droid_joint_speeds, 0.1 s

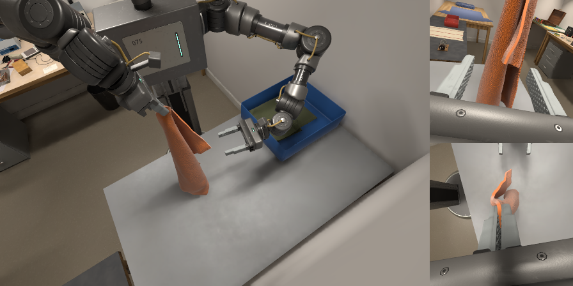R joints 145 16 -126 97 -31 55 -87, 486 -50 577, -6 37 -93, 98 17 0, 3. L joints 81 48 -113 99 13 42 -108, 511 104 346, -7 -100 -7, -100 7 0, 69. Torso joints 845. Camera 897 -15 996, -52 11 -85, 35 93 -9

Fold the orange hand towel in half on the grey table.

[0.00, 0.00, 0.00, 0.00, 0.00, 0.00, 0.00, 1.00, -0.02, -0.11, 0.03, 0.05, -0.01, -0.16, -0.01, 0.43, 0.000]
